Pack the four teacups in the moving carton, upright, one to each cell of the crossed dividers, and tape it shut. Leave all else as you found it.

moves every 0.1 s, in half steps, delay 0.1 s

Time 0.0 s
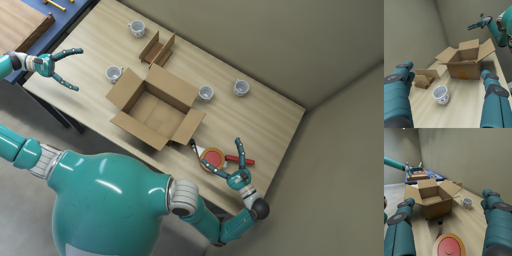C571 R555744305448507585585493553126t500425646i512574647m488574647e565807230 L415753386600507495492535407126t500575645i512426647m488426647e336717324

hold
R500496500 L500494500
R500484500e504492517 L500482500e499486497
R501470498e505482527 L501468498e497476497
R499458497e507470526 L500458500502500501500e496468494
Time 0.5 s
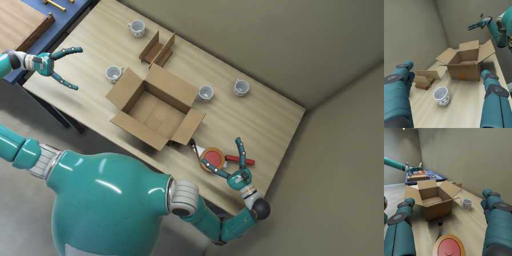C571 R556742305448507585585493553126t500425646i512574647m488574647e566806232 L415750386600507495492535407126t500575645i512426647m488426647e336715324

R498448499502500501500e513462522 L498448499e497466492
R500448500503500499500e514460518 L499448497e495468492
R500456500e507462515 L501454498501500498500e492474493
R500460500e501464515 L500458500e489482494
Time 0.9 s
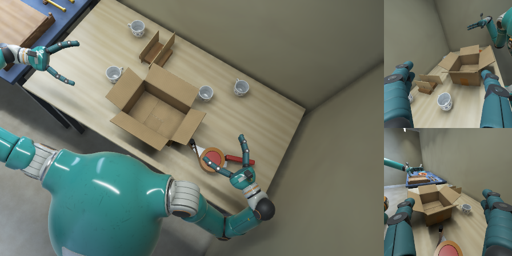C571 R556731304448506585585492552126t500425646i512574647m488574647e568798237 L414739386600507495492536407126t500575645i512426647m488426647e335708323

R498458499e501462515 L498456499e488484493
R499456497e501460513 L500454500e488486491
R501458498e500460513 L500456500e486492492
R500460500e497462514 L500460500e488496493
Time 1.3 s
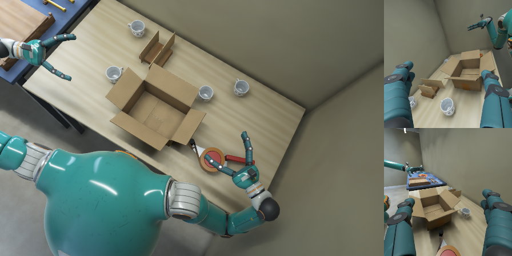C571 R555721304448506585585491552126t500425646i512574647m488574647e569789240 L414729386600507495493536407126t500575645i512426647m488426647e333704321

R500462500e495462513 L498464499e489498494
R499468502e489466513 L500470500e491502496
R501482503497500501500e479472511 L499484502e494506500
R500496504 L500500504497500501500e499508504
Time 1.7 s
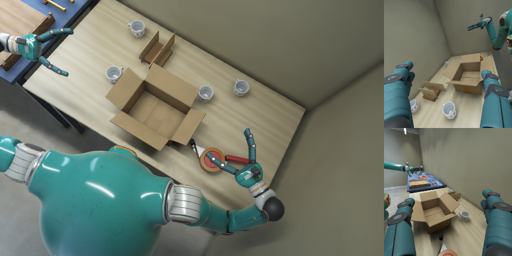C571 R555713304448506585585492553126t500425646i512574647m488574647e568781243 L414722386600507495493536407126t500575645i512426647m488426647e330703320

Le500508504
R502502501
hold
R501498498500500500500
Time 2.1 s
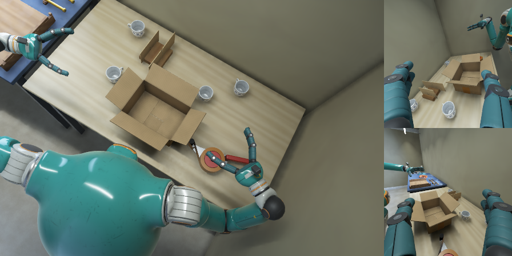C571 R555713305448507585585492553126t500425646i512574647m488574647e565780244 L415723386600507495492535407126t500575645i512426647m488426647e330705320

hold
R500498500 B500502497
B499505492
B498509485
B497514478
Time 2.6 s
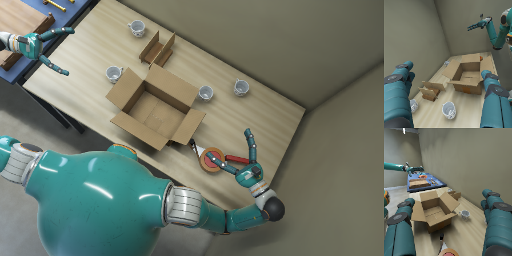C571 R555713304449507585585493552126t500425646i512574647m488574647e564780243 L415722387600507494491535407126t500575645i512426647m488426647e330705322

B496518472
B495521467
B495524461
B495528456
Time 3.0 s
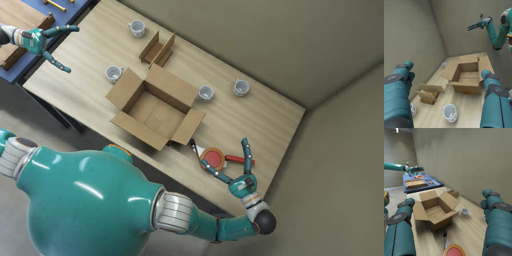C571 R551713296456507589589493545126t500425646i512574647m488574647e555780234 L418722390599507485484535408126t500575645i512426647m488426647e328705332

B494530452
B494532449
B494534446
B493536443
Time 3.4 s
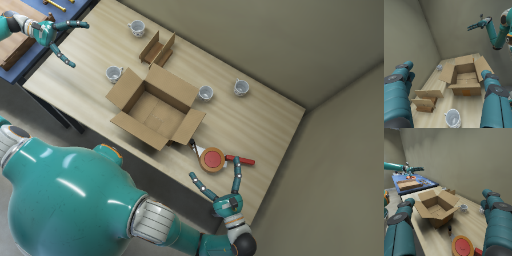C571 R542713283469507595595493531126t500425646i512574647m488574647e537780221 L424722395595507471470535411126t500575645i512426647m488426647e326705351

B493537441
B493538440
B493538440
B494537441
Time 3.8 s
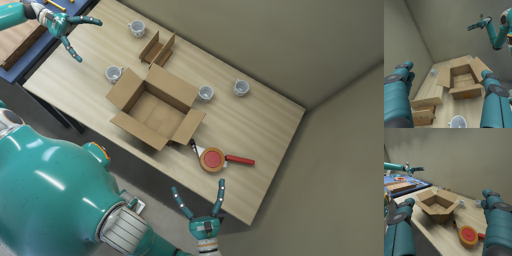C571 R528713268487507599599493514126t500425646i512574647m488574647e512780209 L433722400589507454455535418126t500575645i512426647m488426647e329705375

B494537442
B494536444
B494534446
L500500500 B494532449
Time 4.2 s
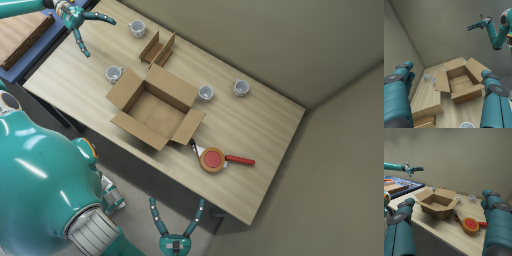C571 R512713257505507600600493496126t500425646i512574647m488574647e486780201 L442722404579507439441535427126t500575645i512426647m488426647e335705397

B494529453
B494526457
B495524462
B496521468
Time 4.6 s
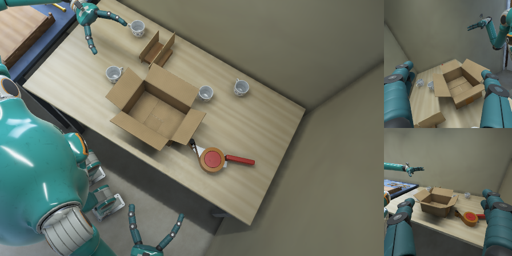C571 R498713250520507598598492481126t500425646i512574647m488574647e463780199 L450722405569507428431535437126t500575645i512426647m488426647e343705415

B497517474
B497512480
B498508485
B499505492
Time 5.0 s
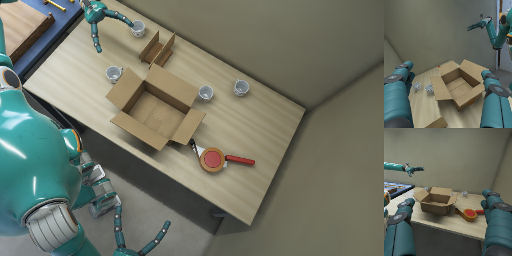C571 R489713247528507596596492473126t500425646i512574647m488574647e451780199 L454722406563507423426535443126t500575645i512426647m488426647e349705424

hold
hold
hold
hold
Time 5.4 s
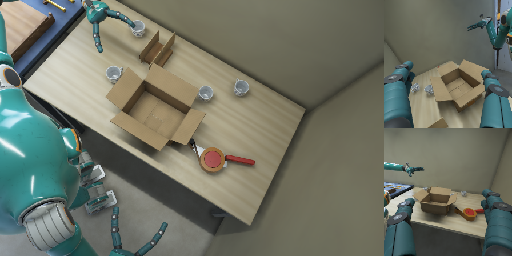C571 R488713247529507595596493471126t500425646i512574647m488574647e448780199 L455722406562507422425535444126t500575645i512426647m488426647e350705426

hold
hold
R506500500497500501500t500507500i500493500m500493500 L504500506511500493500t500492500i500508500m500508500
R513500500497502503500t500512500i500488500m500488500 L507500509524502488500t500488500i500512500m500512500
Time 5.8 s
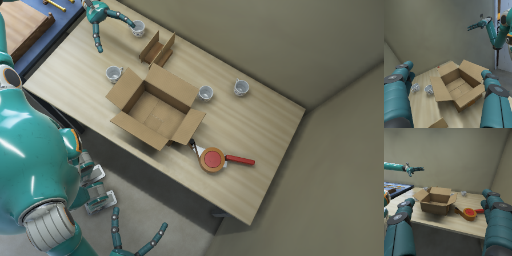C571 R488713247529507595596493471126t500425646i512574647m488574647e449779199 L455722406562508422425536444126t500575645i512426647m488426647e350705426

R517500500495502502500t500511500i500489500m500489500 L512500513536504479500t500489500i500512500m500512500
R521500501492502503500t500509499i500490499m500490499 L513502518547506473500t500491500i500511500m500511500
R526502499492504503500t500507500i500489500m500489500 L514506520554508469500t500493500i500511500m500511500
R529502498494504504500t500506500i500489500m500489500 L514510518557510468500t500494500i500511500m500511500
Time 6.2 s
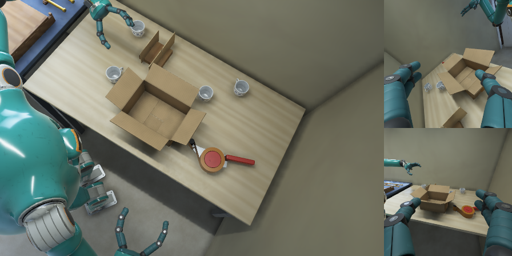C571 R492713247530513594595494470104t500439646i512559647m488559647e451777196 L458723410562521424432563462103t500561646i512441647m488441647e352706426

R533504497492504505500t500506500i500488500m500488500 L514514518559514469500t500494500i500511500m500511500
R536504501489506507500t500506500i500489500m500489500 L513516518558516471500t500494500i500511500m500511500
R538508506488508508500t500507500i500489500m500489500 L511518515558518471500t500493500i500511500m500511500
R538512512486508508500t500508500i500488500m500488500 L512522513560518471500t500492500i500511500m500511500
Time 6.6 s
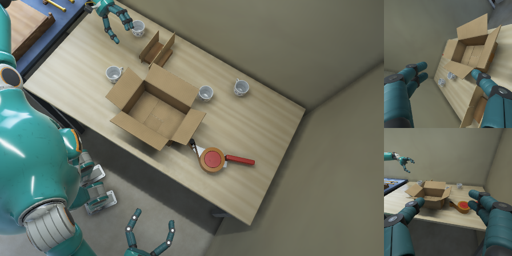C571 R500714246533520592594496467083t500446646i512546647m488546647e454773193 L461727414560539430448586503083t500554646i512454647m488454647e355707427

R539514517485508507500t500509500i500488500m500488500 L512524513559520473500t500491500i500512500m500512500
R540516519484508509500t500509500i500488500m500488500 L510524512559520473500t500491500i500512500m500512500
R538518523483508511500t500509500i500488500m500488500 L508526512559520473500t500491500i500512500m500512500
R535520526484510509500t500509500i500488500m500488500 L508526512559522475500t500491500i500513500m500513500
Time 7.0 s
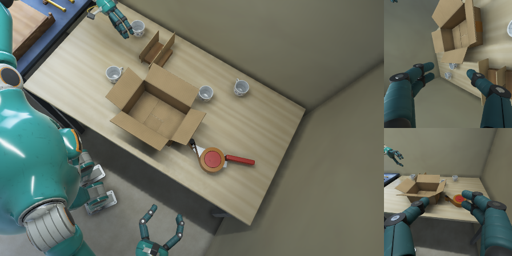C571 R508718250536533587593498462060t500456646i512533647m488533647e459768189 L464733417560555443471582549060t500544646i512467647m488467647e357707428

R532522529484510509500t500511500i500488500m500488500 L510526512555528478500t500489500i500511500m500511500
R529522530484510509500t500512500i500494500m500494500 L512524513553534484500t500488500i500506500m500506500
R529524530482510508500t500512500i500495500m500495500 L512524513553538490500t500487500i500504500m500504500
R527524531482510508500t500513500 L510526512554540493500t500487500
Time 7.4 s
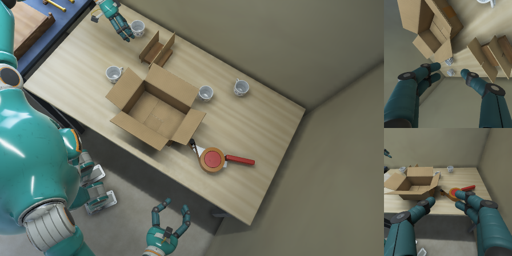C571 R516723256540546579590499456036t500468646i512521647m488521647e463761186 L466738420558568455498556583036t500532646i512478647m488478647e359708428

R524524533484510509500t500504499i500495499m500495499 L511526511554542493500t500493498i500507498m500507498
R524524533484510509500t500511496i500490497m500490497 L511526511554542493500t500496500i500501500m500501500
R523526534484508509500t500504499i500498499m500498499 L512526513552544494500t500498500
R521526536483510511500t500511497i500495498m500495498e537464503 L512526513550546498500
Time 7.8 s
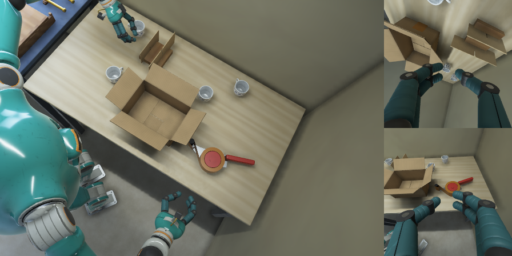C571 R521729263541559569586499450019t500479644i512515645m488515645e470754185 L468744423549581469529518594023t500522645i512482646m488482646e366710429

R516526536483510511500t500499502i500505502m500505502e540462509 L512526513548548499500t500499500
R514528535482510508500i500505501m500505501 L512528513547550501500i500499500m500499500
R512528537481512510500 L512528513544550504500
R507530537481512510500 L512528513542552507500
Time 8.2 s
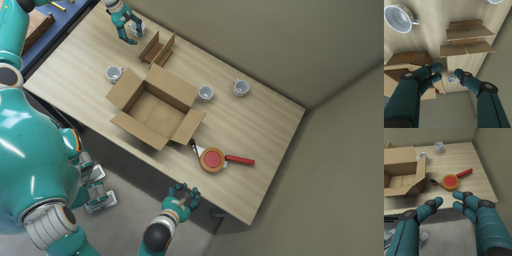C571 R525735271541571557582498443020t500481645i512518646m488518646e478745186 L471751426540590483563486577024t500521646i512480647m488480647e373712429

R504530534479512509500 L512528513541554511500
R501530530479512509500 L513526511540554513500
R502528524482512508500 L513526511537554516500
R500526522484512509500 L512528513536554518500
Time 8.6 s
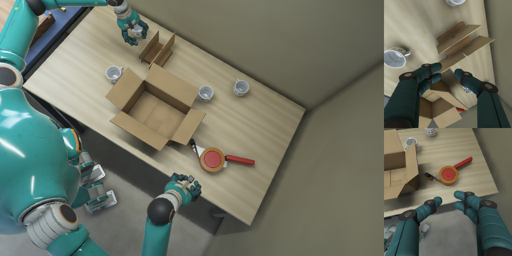C571 R526742278541581542577494436023t500480646i512519646m488519646e488734190 L473757429528596498589475539024t500521646i512480647m488480647e382714429

R502524518485510507500 L512528513536554518500
R503522516487508506500 L513528511536556518500
R505518515489508507500 L513526511536554518500
R510516514490506505500 L511526511536554518500
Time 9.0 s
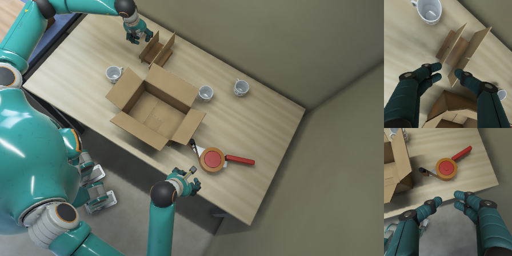C571 R526747282539587529572491431023t500480646i512519646m488519646e495730197 L476763433516597515599485492024t500521646i512480647m488480647e391715427

R511514511490504503500 L509526510532548516500
R507510509492504503500e513488516 L507524509527540514500
R506506507495504502500e510480508 L506514507519530512500
R505504504497502501500e506484502 L503508503512520507500
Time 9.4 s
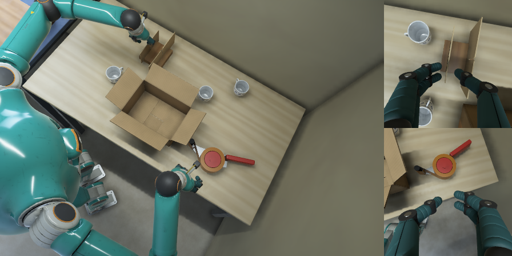C571 R528749284538590522570488429023t500480646i512519646m488519646e499729203 L478768435512594532591502458024t500521646i512480647m488480647e395716426

R503504503499502502500e502492501 L502506501506510502500
hold
L499500502500500500500
hold
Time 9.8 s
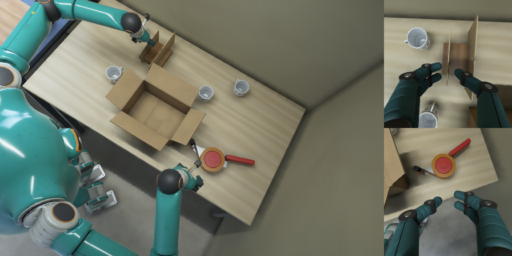C571 R529750285537591520569488428023t500480646i512519646m488519646e499726204 L478769436513593535588506452024t500521646i512480647m488480647e396716426

L500500500
hold
L500502500t500495500i500505500m500505500
L499520502t500496499i500503499m500503499
L498540506502498501500t500487496i500510497m500510497
L498552506t500496499i500503499m500503499
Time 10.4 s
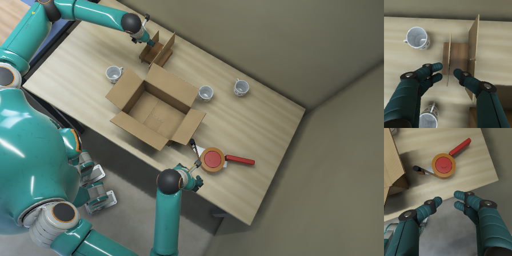C571 R529750285537591521569488428023t500480646i512519646m488519646e499726204 L478771436513593535588506452018t500518646i512483647m488483647e396717426

L499556502t500489496i500509497m500509497
L500550500t500501501i500500501m500500501
L500536500t500505502i500498502m500498502
L500520500t500507503
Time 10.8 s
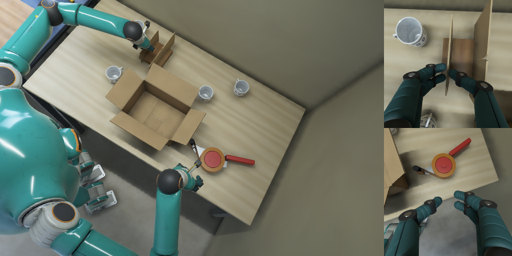C571 R529750285537591521569488428023t500480646i512519646m488519646e499726204 L478782437512592536588507453003t500509643i512490644m488490644e396722425

Li500497501m500497501
hold
hold
Lt500495500i500505500m500505500
hold
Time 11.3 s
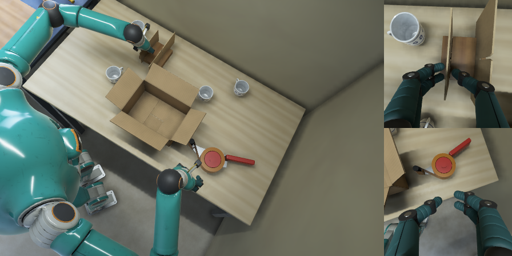C571 R529750285537591521569488428023t500480646i512519646m488519646e499726204 L478785437512592536588507453013t500516645i512485647m488485647e396723425

Lt500495500
Lt500495500i500505500m500505500
Lt500495500i500505500m500505500
Lt500495500i500505500m500505500
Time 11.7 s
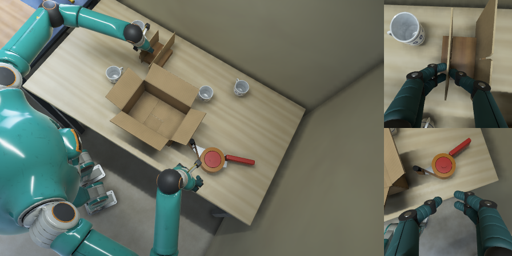C571 R529750285537591521569488428023t500480646i512519646m488519646e499726204 L478785437512592536588507453002t500510646i512491647m488491647e396723425

L500488500t500497498i500503498m500502498
L500470500t500491495i500506496m500506496
L497448501500508500500t500486492i500510494m500510494
L493428506500522500500m500511495
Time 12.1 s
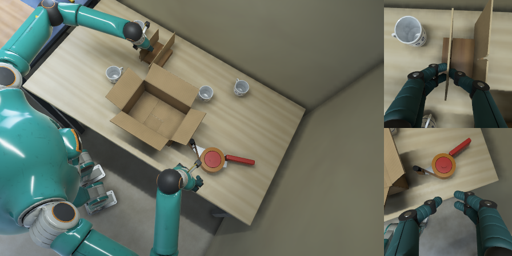C571 R529750285537591521569488428023t500480646i512519646m488519646e499726204 L478780436512592536588507452000t500508645i512492646m488492646e396722425

L491418507500538500500i500511495
L492414510500552500500
L498430510500560500500
L510462508500562500500
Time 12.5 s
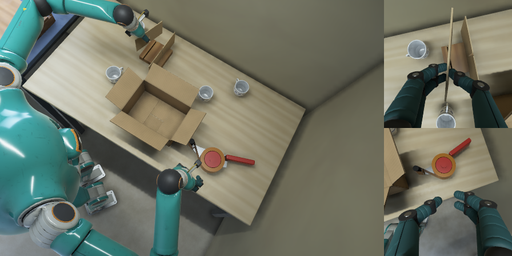C571 R529750285537591521569488429023t500480646i512519646m488519646e499726204 L476762438523592531568507427000t500508645i512493646m488493646e389713428

L519486505500562500500
L524498505498564499500
L523500507501564498500
L524502505501562498500
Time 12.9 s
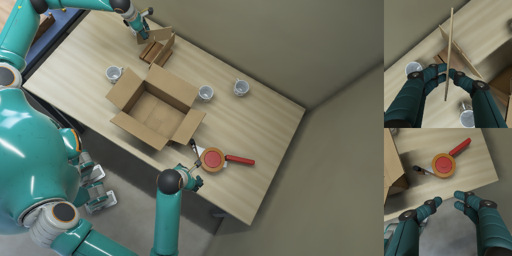C571 R529750285537591521569488428023t500480646i512519646m488519646e499726204 L481759439534593516526506404000t500508645i512493646m488493646e385711428

L526502505500562500500
L526500505500564500500
L524500505501560498500
L519502505503550499500
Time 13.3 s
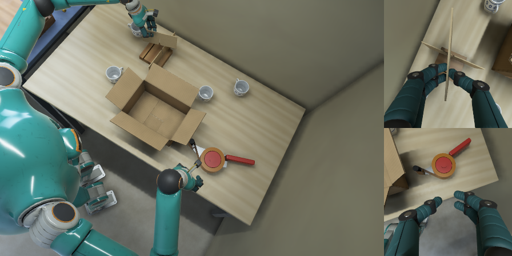C571 R529750285537591521569488428023t500480646i512519646m488519646e499726204 L486760440538593498479506402000t500508645i512493646m488493646e389713428

L516500504503538499500
L510498502501526498500
L506500502500516500500
hold
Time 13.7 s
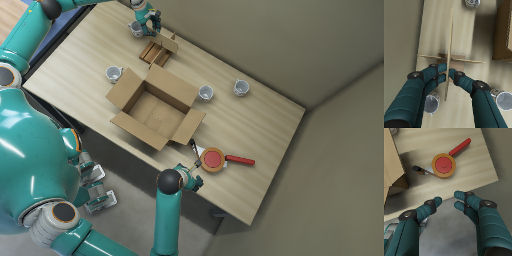C571 R529750285537591521569488428023t500480646i512519646m488519646e499726204 L489760440537592488455507411000t500508645i512493646m488493646e395714426

L502500501502502501500
hold
L500500500500500500500
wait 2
L500514500
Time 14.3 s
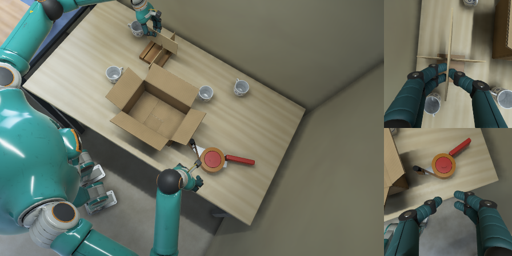C571 R529750285537591521569488428023t500480646i512519646m488519646e499726204 L489760440536593488453507412000t500508645i512493646m488493646e397714426

L500526500498500499500
L498532499
L500530500
L501536498
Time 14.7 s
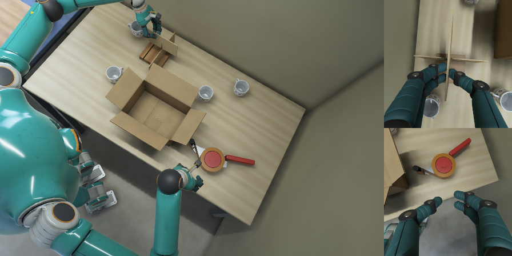C571 R529750285537591521569488428023t500480646i512519646m488519646e499726204 L489764440536592487453506412000t500508645i512493646m488493646e396717426

L500546500
L500552500
L500550500
L500540500
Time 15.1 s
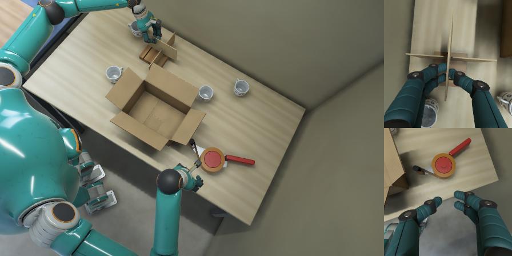C571 R529750285537591521569488428023t500480646i512519646m488519646e499726204 L489774440536592487453506412000t500508645i512493646m488493646e396721425

L500528500
L500514500
hold
hold
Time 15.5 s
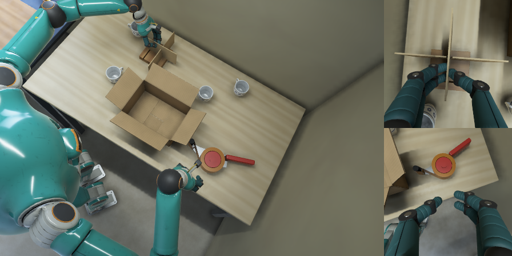C571 R529750285537591521569488428023t500480646i512519646m488519646e499726204 L489780440536592487453506412000t500508645i512493646m488493646e396724425

Lt500493497i500505498m500505498
L500498500t500499500i500501500m500501500
L500496500t500502500i500498500m500499500
L500494500500498500500t500503500i500497500m500497500
L500488500499490502500t500504499i500496499m500496499
